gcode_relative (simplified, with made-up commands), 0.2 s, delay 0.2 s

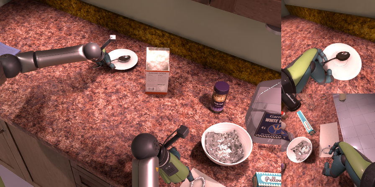R 610 -234 160, 60 44 -67, 8 -87 -49, 18, tips 17 24 106, 17 71 108, 6 44 75, -10 41 66, -21 39 60. L 730 429 16, 47 -19 -86, -17 -98 13, 19, tips 17 -23 106, 17 -70 108, 6 -43 74, -10 -41 66, -22 -40 59. Camera 199 -604 1023, 39 57 -72, 84 -55 1

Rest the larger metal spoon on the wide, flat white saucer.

T1 G91 G1 X0.0 Y0.0 Z0.0 A0.0 B0.0 C0.0 S18.7
T2 G91 G1 X-0.1 Y0.1 Z10.4 A0.0 B0.0 C0.0 S19.0
